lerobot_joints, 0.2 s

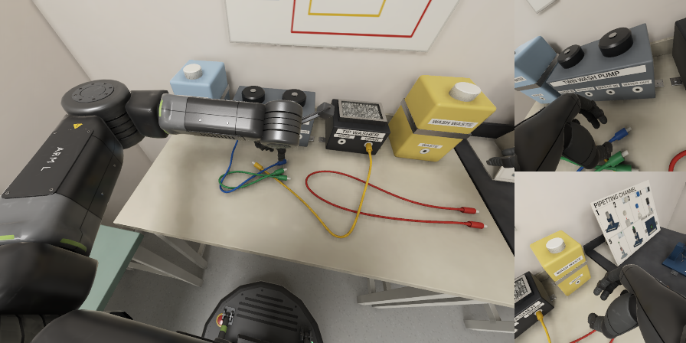R joints 110 93 -82 134 -114 78 -64, 439 -371 211, 49 42 -76, 52 -85 -13, 29, tips 15 25 124, 24 69 125, 6 69 125, -10 41 66, -22 39 60. L joints 97 23 -93 109 52 -96 119, 514 43 71, 8 -15 -99, -86 -52 1, 30, tips 15 -24 124, 24 -69 125, 6 -69 126, -10 -41 64, -22 -39 59. Torso joints 206. Base. Head 12 46. Camera 135 14 482, 58 14 -80, 20 -98 -3
{"right_j1.pos": 110.3, "right_j2.pos": 92.6, "right_j3.pos": -82.5, "right_j4.pos": 133.7, "right_j5.pos": -114.4, "right_j6.pos": 78.2, "right_j7.pos": -63.7, "right_grip.pos": 30, "right_thumb_x.pos": 14.9, "right_thumb_y.pos": 24.7, "right_thumb_z.pos": 124.4, "right_index_x.pos": 23.5, "right_index_y.pos": 69.1, "right_index_z.pos": 125.2, "right_middle_x.pos": 6.1, "right_middle_y.pos": 68.6, "right_middle_z.pos": 124.9, "right_ring_x.pos": -10.1, "right_ring_y.pos": 40.6, "right_ring_z.pos": 66.1, "right_little_x.pos": -21.6, "right_little_y.pos": 39.2, "right_little_z.pos": 59.7, "left_j1.pos": 97.4, "left_j2.pos": 23.0, "left_j3.pos": -93.1, "left_j4.pos": 108.7, "left_j5.pos": 52.3, "left_j6.pos": -95.9, "left_j7.pos": 119.1, "left_grip.pos": 31, "left_thumb_x.pos": 15.0, "left_thumb_y.pos": -24.2, "left_thumb_z.pos": 123.6, "left_index_x.pos": 24.1, "left_index_y.pos": -68.7, "left_index_z.pos": 125.5, "left_middle_x.pos": 5.7, "left_middle_y.pos": -69.3, "left_middle_z.pos": 125.5, "left_ring_x.pos": -9.8, "left_ring_y.pos": -41.0, "left_ring_z.pos": 63.6, "left_little_x.pos": -21.6, "left_little_y.pos": -39.0, "left_little_z.pos": 58.8, "t1.pos": 206.0, "forward.pos": 0.0, "left.pos": 0.0, "turn_left.pos": 0.0, "pan.pos": 11.5, "tilt.pos": 45.9}

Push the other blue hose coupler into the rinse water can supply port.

{"right_j1.pos": 110.1, "right_j2.pos": 92.7, "right_j3.pos": -82.6, "right_j4.pos": 133.6, "right_j5.pos": -114.6, "right_j6.pos": 78.0, "right_j7.pos": -63.6, "right_grip.pos": 30, "right_thumb_x.pos": 15.0, "right_thumb_y.pos": 24.5, "right_thumb_z.pos": 124.2, "right_index_x.pos": 23.8, "right_index_y.pos": 69.6, "right_index_z.pos": 125.2, "right_middle_x.pos": 5.8, "right_middle_y.pos": 68.8, "right_middle_z.pos": 125.4, "right_ring_x.pos": -10.1, "right_ring_y.pos": 40.7, "right_ring_z.pos": 65.8, "right_little_x.pos": -20.9, "right_little_y.pos": 39.3, "right_little_z.pos": 59.1, "left_j1.pos": 96.3, "left_j2.pos": 23.6, "left_j3.pos": -95.0, "left_j4.pos": 107.9, "left_j5.pos": 50.5, "left_j6.pos": -93.8, "left_j7.pos": 116.1, "left_grip.pos": 30, "left_thumb_x.pos": 14.9, "left_thumb_y.pos": -24.5, "left_thumb_z.pos": 124.5, "left_index_x.pos": 24.0, "left_index_y.pos": -68.9, "left_index_z.pos": 125.4, "left_middle_x.pos": 6.7, "left_middle_y.pos": -68.2, "left_middle_z.pos": 125.4, "left_ring_x.pos": -9.8, "left_ring_y.pos": -41.0, "left_ring_z.pos": 65.7, "left_little_x.pos": -21.5, "left_little_y.pos": -39.0, "left_little_z.pos": 60.1, "t1.pos": 206.8, "forward.pos": 0.1, "left.pos": 0.0, "turn_left.pos": 0.0, "pan.pos": 11.5, "tilt.pos": 45.8}
